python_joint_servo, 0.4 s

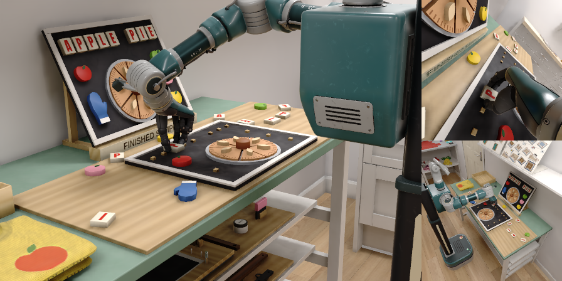R joints 99 12 -121 82 -95 98 -26, 559 -83 36, 0 -5 -100, 7 -100 5, 29, tips 14 24 124, 23 68 125, 6 68 125, -10 43 56, -22 42 51. Torso joints 628. Base. Camera -315 965 480, 56 -77 -30, -81 -58 -2
arm.servo_j([1.721, 0.214, -2.108, 1.438, -1.656, 1.718, -0.456])
arm.gripper.move(0.029)
arm.move_thumb(0.014, 0.024, 0.124)
arm.move_index(0.023, 0.068, 0.125)
arm.move_middle(0.006, 0.068, 0.125)
arm.move_ring(-0.010, 0.043, 0.056)
arm.move_little(-0.022, 0.042, 0.051)
torso.move(0.628)
base.move(0.000, 0.000, 0.000)

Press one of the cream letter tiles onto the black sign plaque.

arm.servo_j([1.722, 0.219, -2.102, 1.441, -1.651, 1.712, -0.460])
arm.gripper.move(0.031)
arm.move_thumb(0.014, 0.023, 0.124)
arm.move_index(0.023, 0.069, 0.125)
arm.move_middle(0.006, 0.069, 0.125)
arm.move_ring(-0.010, 0.044, 0.055)
arm.move_little(-0.021, 0.041, 0.052)
